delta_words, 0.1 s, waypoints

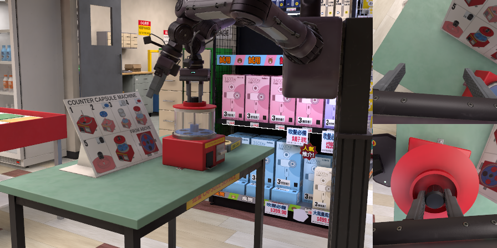R 33 167 1604, 0 100 0, -97 0 26, 33. L -106 116 1347, -42 91 5, 10 0 99, 106. Base. Camera 420, 0 16 99, 100 -1 0

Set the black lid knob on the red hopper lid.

R right 1 down 1 near 1 cw 51 tipleft 1 close 8 L left 1 down 1 away 1 tipaway 0 B500500500
